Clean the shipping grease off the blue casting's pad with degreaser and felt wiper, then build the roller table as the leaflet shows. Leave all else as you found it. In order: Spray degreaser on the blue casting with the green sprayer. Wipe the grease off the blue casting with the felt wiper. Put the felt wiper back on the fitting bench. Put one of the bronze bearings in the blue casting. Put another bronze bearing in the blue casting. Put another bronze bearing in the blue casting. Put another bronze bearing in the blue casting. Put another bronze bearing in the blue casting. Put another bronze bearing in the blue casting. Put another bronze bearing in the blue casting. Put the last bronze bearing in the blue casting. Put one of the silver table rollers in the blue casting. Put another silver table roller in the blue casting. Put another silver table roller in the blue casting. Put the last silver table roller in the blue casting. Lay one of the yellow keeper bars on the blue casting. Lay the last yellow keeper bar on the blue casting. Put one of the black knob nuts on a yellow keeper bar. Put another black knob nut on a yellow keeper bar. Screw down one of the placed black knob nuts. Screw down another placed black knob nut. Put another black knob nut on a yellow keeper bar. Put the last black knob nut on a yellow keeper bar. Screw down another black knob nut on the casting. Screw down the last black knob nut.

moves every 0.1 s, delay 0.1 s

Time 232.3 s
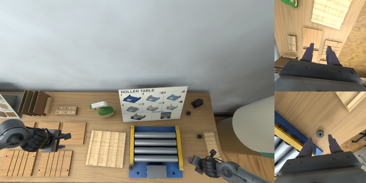C569 R591740225500600500585500448052e635612199 L403691253499600500501500400043e356576219 E500569

hold
R501500500
hold
hold
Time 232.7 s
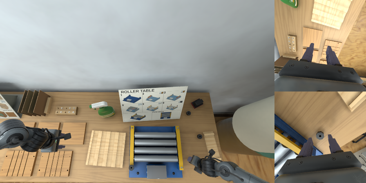C569 R590742225500600500585500448052e635613199 L403691253499600500501500400043e356576219 E500569

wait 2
R499504500
R499509500
R499515500500499500500
R499519500
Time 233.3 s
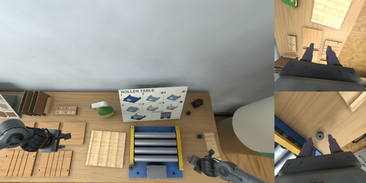C569 R590745225500600500585500448052e633616199 L403691253499600500501500400043e356576219 E500569

R499517500
R499511500500500500466
R500506500
hold
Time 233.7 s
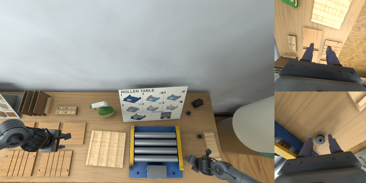C569 R590751225500600500586500449052e630620199 L403691253499600500501500400043e356576219 E500569

hold
R500500500
hold
hold
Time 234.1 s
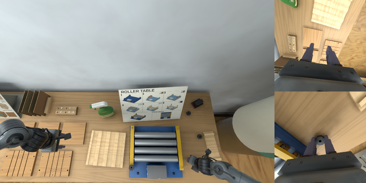C569 R590751225500600500586500448029e630620199 L403691253499600500501500400043e356576219 E500569

hold
hold
R500493500 L506502497500497500503
R499484499 L514505494500493500500
R494473498 L525509490500489500500
